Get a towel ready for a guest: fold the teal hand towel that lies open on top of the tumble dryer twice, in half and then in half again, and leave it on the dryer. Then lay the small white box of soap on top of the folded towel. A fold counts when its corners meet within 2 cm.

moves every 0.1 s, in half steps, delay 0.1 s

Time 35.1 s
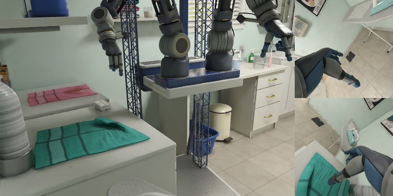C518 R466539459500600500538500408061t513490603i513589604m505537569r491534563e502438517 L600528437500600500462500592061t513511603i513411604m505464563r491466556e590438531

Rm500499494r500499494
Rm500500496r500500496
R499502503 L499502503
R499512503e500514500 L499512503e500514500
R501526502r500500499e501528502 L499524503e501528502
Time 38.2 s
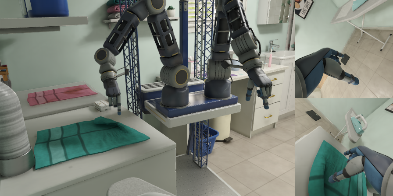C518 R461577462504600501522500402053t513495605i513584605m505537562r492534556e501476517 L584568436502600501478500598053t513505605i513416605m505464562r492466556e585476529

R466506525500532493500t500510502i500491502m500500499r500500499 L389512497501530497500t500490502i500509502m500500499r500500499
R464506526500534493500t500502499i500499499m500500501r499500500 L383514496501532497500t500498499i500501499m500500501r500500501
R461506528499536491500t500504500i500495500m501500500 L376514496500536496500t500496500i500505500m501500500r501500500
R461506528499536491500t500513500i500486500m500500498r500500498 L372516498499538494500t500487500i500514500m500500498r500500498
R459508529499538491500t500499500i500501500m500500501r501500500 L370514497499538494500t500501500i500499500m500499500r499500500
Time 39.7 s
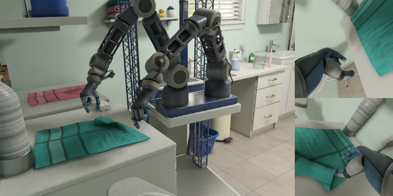C518 R430584483519596481428500430027t513512604i513566605m505537562r492534555e491479521 L482581431512599488571500570027t513488604i513434605m505464562r492466556e554504498

R470506523495528496500 L402512496497530499500
R474504523493526497500 L410510498497526499500
R477504521495524499500 L420510499497524499500
R482504516496520498500 L432508499496520500500
R485504514496516498500 L443508499496516500500
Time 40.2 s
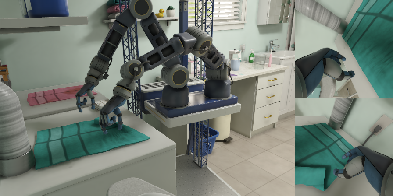C518 R423586487516595472413500450026t512513604i512566605m505537563r492534556e488481521 L457585429510598484587499550026t512487604i512434605m505463562r492466556e542523491

R488502512497512499500 L458504500497512499500
R492500510500508500500 L472504500500508500500
R496498505500504500500 L485502502
L497500502498502501500
L499498503
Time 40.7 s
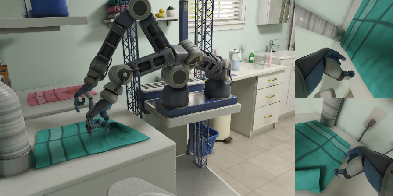C518 R420586489515594469410500457026t512513604i512566605m505537563r492534556e487481521 L449586429509598482590500543026t512487604i512434605m505463562r492466556e537531491

L501498502
R501500502
hold
hold
hold
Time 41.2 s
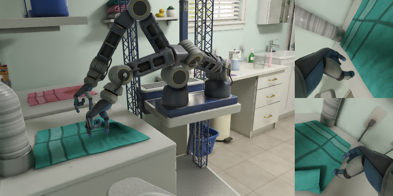C518 R420587489515594469410500457026t512513604i512566605m505537563r492534556e487481521 L449587429509598481591500542026t512487604i512434605m505463562r492466556e537531491

hold
R502496503 L500496504
hold
R500496504 L502496503
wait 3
R502510503 L501508502
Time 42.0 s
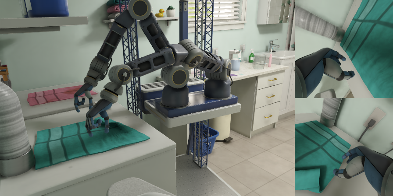C518 R420586489515594469410500457026t512513604i512566605m505537563r492534556e487481521 L449586429509598481591500542026t512487604i512434605m505463562r492466556e537531491

R504524502500502500500 L501522502
R503534501 L500534500
R503538501 L500538500500502500500
R503536501e470516497 L500536500
R504532502e476516498 L503530501
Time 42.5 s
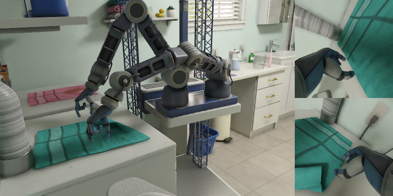C518 R421594489515594469409500458026t512513604i512566605m505537563r492534556e481484519 L449594429509598481591500542026t512487604i512434605m505463562r492466556e537534490

R502524503 L501524502
R501518502 L501518502
R501510502 L499510503
R501508502 L499506503
L501502502
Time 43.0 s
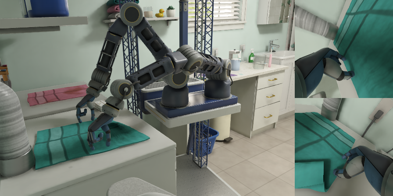C518 R421600489514594469409500458026t512513604i512566605m505537563r492534556e478487518 L449600429509598481591500542026t512487604i512434605m505463562r492466556e536537489

hold
hold
hold
R501500502 L501500502
R501504502 L501502502
L501502502
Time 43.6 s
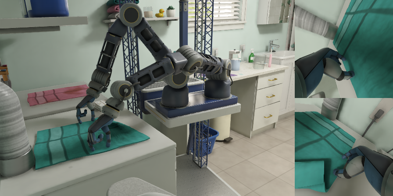C518 R421601489514594469409500458026t512513604i512566605m505537563r492534556e477488518 L449601428509598481591500542026t512487604i512434605m505463562r492466556e536537489

hold
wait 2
R502502503
R502504503
R501504502t500500501 Lt500500501
hold
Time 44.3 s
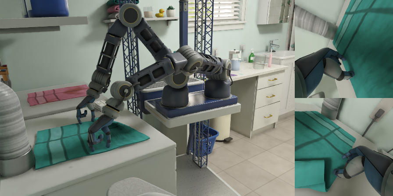C518 R421601489514594469409500458026t513513605i513566605m505537563r492534556e477488518 L449601428509598481591500542025t512487605i512434605m505463562r492466556e536537489

hold
Ri500499500
Rt500501500 Lt500499500
Rt500505499i500495500m500500499r500500499 L501502502t501494499i501505500m500500499r500500499
Rt500510498i500491499m500500497r500500497 Lt501490498i501509499m500500497r500500497
Rt500511498i501490499 Lt501489498i501511499
Rt500510499i501491499m500500497 Lt501491499i501509499m500500497
Rt500508499i501493499m500500497r500500498 Lt500493499i500507499m500500497r500500498
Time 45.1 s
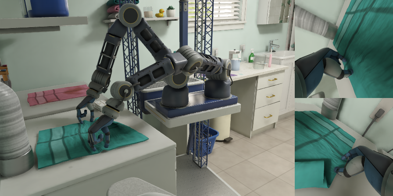C518 R421601489514594469409500458013t514522603i513558604m505537560r492534553e477488518 L449601428509598481591500542012t513478603i513442605m505463560r492466553e536537489

Ri500494499r500500498 Lt500494499i500506499r500500498
Rt500506499i500495499m500500497r500500498 Lt500495499i500506499m500500497r500500498
Rt500505499i500496500r500500498 Lt501495499i501505499r500500498
Rt499505499i500497500m500500497r500500498 Li501504499m500500498r500500498
Rt499505499i500497500r500501498 Lt500497500i500504499m500500498r500500498
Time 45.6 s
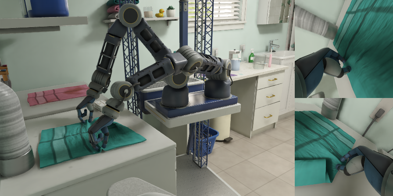C518 R421601489514594469409500458002t514529603i514550603m505537556r492534550e477488518 L449601428509598481591500542001t513470602i514449604m505463555r492466550e536537489

Ri500497499m500501498r500501498 Lr500499498
Rt500504499i500496499 Lt500498500m500499498
Rt500504499m500501499r500501499 Lt501497500i501504500
Rr500501499 Li501504499r500499499
Rr500501499 Li501505499
Lt500496499r500499499
Rt500504499
Li500505498
R509492506501502497500 L509490506t500496499
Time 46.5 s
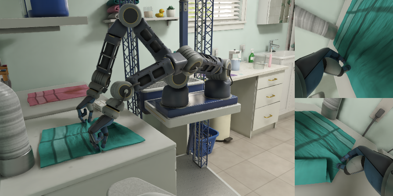C518 R421601489514594469409500458000t514531603i514549603m505538553r492536547e477488518 L449601428509598481591500542000t513468603i514451604m505463553r492464547e536537489

R525470515503502493500 L528470516
R544448522504500488500t500504499i501496499 L547448523i501505499
R556432527505500485500 L559430528
R565426531509500483500 L566424532
R570420535509500480500i500496499 L575418534t501495499i501506498
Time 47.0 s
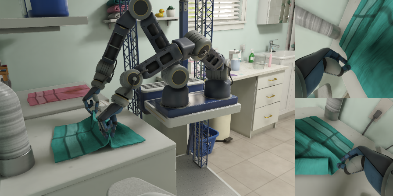C518 R433588495524593474410512459000t514532603i514548603m505538553r492536547e494478524 L461588434508598481591500542000t513468603i514451604m505463553r492464547e548516491

R576418536508500479500 L579418538
R583418541508500479500 L585418540
R589422542509500480500t500505499i501496499 L589422542t500495498e587420539
R590428544509500480500 L591426543i501507498
R589436542509500480500 L591434543
